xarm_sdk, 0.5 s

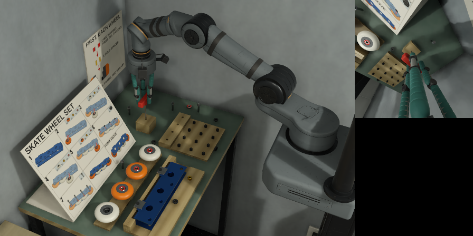R 698 -109 147, 0 0 -100, 100 1 0, 30. Base. Camera -27 1135 1304, 32 -68 -66, -90 -43 1
arm.set_servo_cartesian([697.7, -109.2, 147.5, -179.8, -0.2, 90.3])
arm.set_gripper_position(196)
base.move(0.0, 0.0, 0.0)

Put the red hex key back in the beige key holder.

arm.set_servo_cartesian([697.4, -108.6, 141.4, -179.8, -0.2, 90.3])
arm.set_gripper_position(0)
